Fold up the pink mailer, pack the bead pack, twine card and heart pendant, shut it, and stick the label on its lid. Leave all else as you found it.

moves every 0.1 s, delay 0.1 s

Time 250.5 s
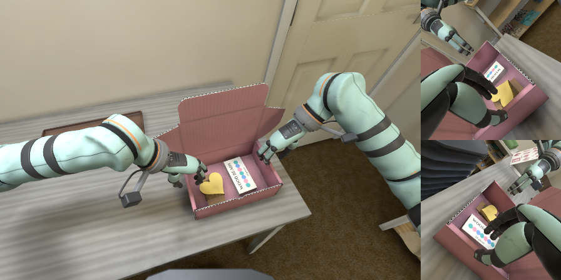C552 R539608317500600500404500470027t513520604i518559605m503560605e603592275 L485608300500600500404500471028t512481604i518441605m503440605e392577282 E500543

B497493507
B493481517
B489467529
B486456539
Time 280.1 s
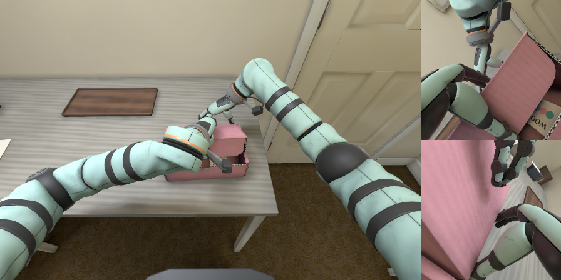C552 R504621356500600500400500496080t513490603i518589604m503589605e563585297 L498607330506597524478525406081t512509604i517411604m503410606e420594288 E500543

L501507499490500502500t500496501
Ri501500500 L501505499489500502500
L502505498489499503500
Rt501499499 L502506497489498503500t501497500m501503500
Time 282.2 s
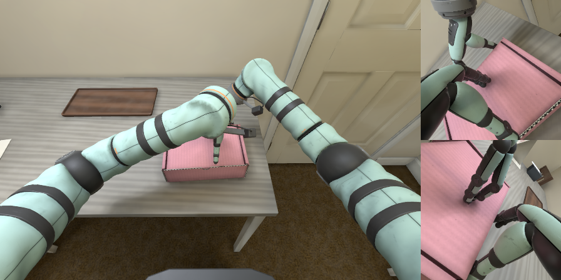C552 R504621356500600500400500496080t513489603i518589604m503589605e563585297 L501612328501598480503480402081t513511603i518411604m504410605e434589295 E500543

R511470503500504498500t500513501i500488501m500488500 L473473498502512498500m499499500
R519465495499507497500i500490500m500488500 L459478495506522497500m500495499
R521463491497511497500t500508501i500494499m500488500 L451484492508527497500m500494498e455525472
R518465491493515498500t500504499i500493499m500488500 L448490491509530497500e456530462
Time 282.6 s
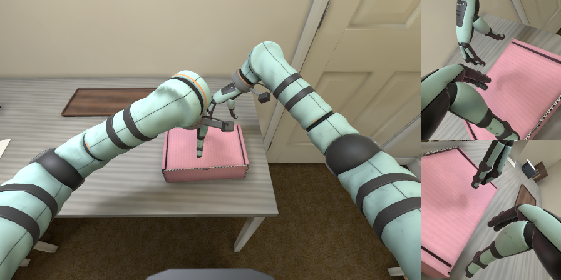C552 R510607356503600499400503504061t513503607i518576606m504577605e571579298 L488601326500599485480485403081t513510603i518411604m503413606e417591289 E500543

R505475494487521502500t499503498i500490500m500495500 L448492491510530497500e457527459
R491486497481526505500t500506499i500495500m500495500 L447493491509527497500e461521458
R484493498479527507500t500508500i500496500m500497500 L447493489508522497500e464514460
R482494498480527507500t500505500i500496499m500495499 L449492487506517498500e467507462
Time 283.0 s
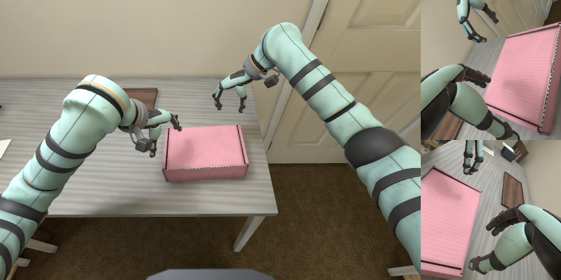C552 R511599354498598480405504532048t513507605i518568606m504568605e573576300 L467599324502600498444499417081t512511603i518411604m503411605e403599276 E500543

R483495497480527507500t500501500i500498500m500499500 L450492484504511499500e470502464
R483495496480527508500t500502500i500498500m500499500 L450491481502506499500e472498464
R483496496480528508500t500511498i500493499m500497499 L451491480501503500500e474496465
R484495497480528508500t500501500i500501500m500501500 L452490480e476494466
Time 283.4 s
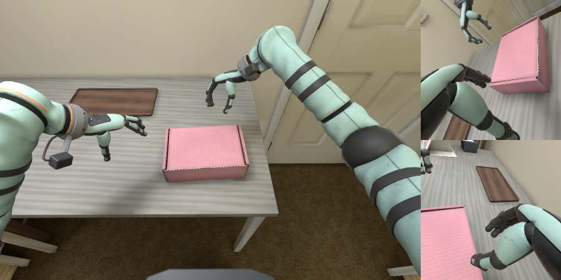C552 R502596353474586456426511566041t513512605i518565605m504565605e573576299 L445595317506600505430507429081t512511603i518411604m503411605e389601258 E500543

R484496496480528508500t500499500i500502500m500501500 L452491480500500500500e479493466
R483497495480527508500 L453491481e483494466
R483496495480527508500 L461492483500500500500e488494473
R484496495480527508500 L471494487e492495481
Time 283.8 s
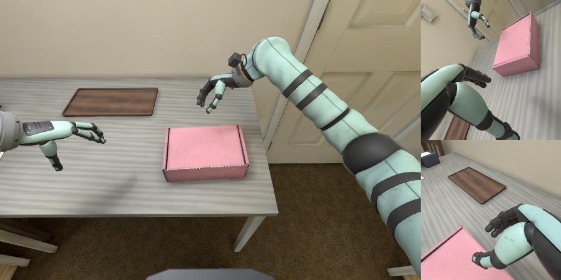C552 R493595351444566450457528586038t513514604i518565605m504565605e574579298 L424592309506600506429509430081t512511603i518411604m503411605e380598243 E500543

R487497495483523507500 L484497493
R490496496487518505500 L495498497
R495498498492510503500 L500498499
hold
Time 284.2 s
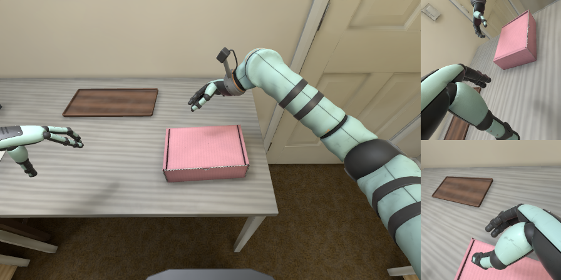C552 R486593350421547459485549586039t513514604i518565605m504565605e576581297 L416591306506600506429509430081t512511603i518411604m503411605e378597237 E500543

hold
hold
B500502500
B499507500
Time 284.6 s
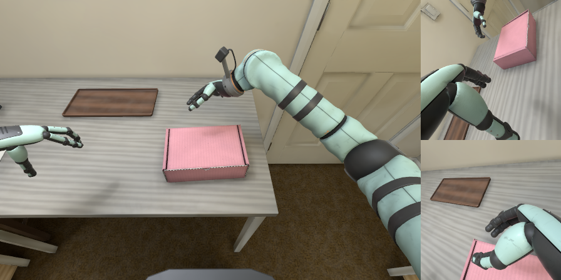C552 R486593350421546460486550585039t513514604i518565605m504565605e576581297 L415591306506600506429508430081t512511603i518411604m503411605e378597237 E500543

B497515500
B496523500
B495531500
B494539500
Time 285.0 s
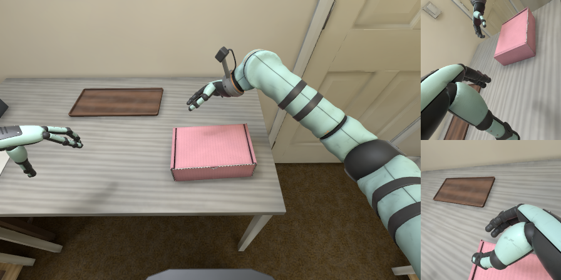C552 R485593350421545460485550585039t513514604i518565605m504565605e576581297 L415590306506600506429508430081t512511603i518411604m503411605e378597237 E500543

B493545500
B493551500
B492556500
B491560501
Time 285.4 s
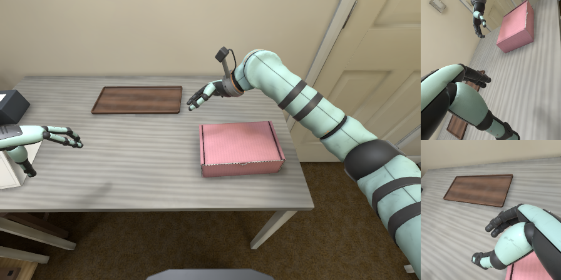C552 R485593350421546460485550585039t513514604i518565605m504565605e575581297 L415591306506600506429508430081t512511603i518411604m503411605e377597237 E500543

B490563501
B490566500
B489568500
B489568500
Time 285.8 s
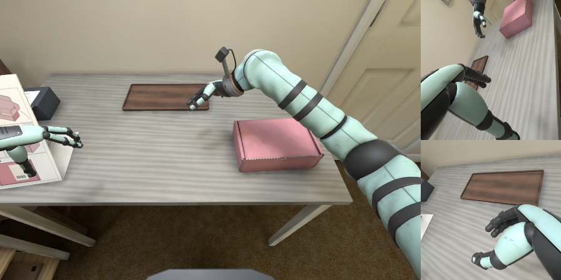C552 R486593350421546460485550585039t513514604i518565605m504565605e579582298 L415591306506600506429508430081t512511603i518411604m503411605e381597238 E500543

B490568500
B490566501
B490563501
B491560500
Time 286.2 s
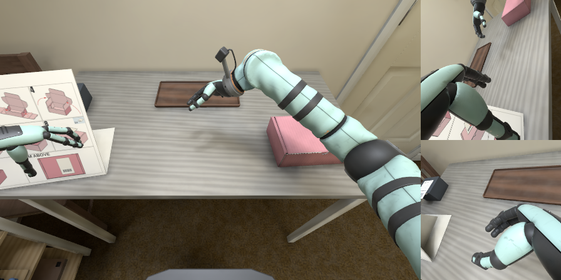C552 R486593350421546460486550585039t513514604i518565605m504565605e576581297 L416591306506600506429509430081t512511603i518411604m503411605e378597237 E500543

B492556500
B492551500
B493545500
B494538500
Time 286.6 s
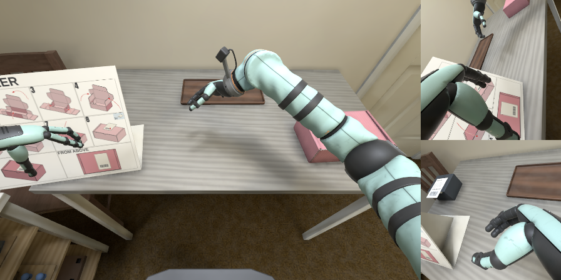C552 R486593350421546460486550585039t513514604i518565605m504565605e579582297 L416591306506600506429509430081t512511603i518411604m503411605e381597238 E500543

B495530500
B496523500
B498516500
hold
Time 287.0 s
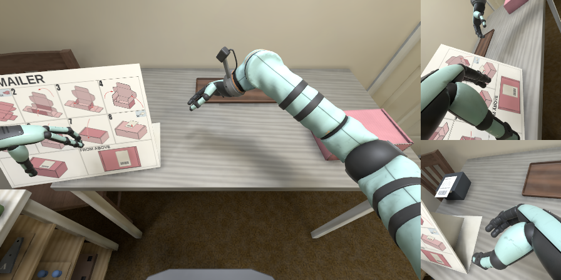C552 R486593350421546460486550585039t513514604i518565605m504565605e578582297 L416591306506600506429509430081t512511603i518411604m503411605e380597238 E500543

hold
hold
hold
hold
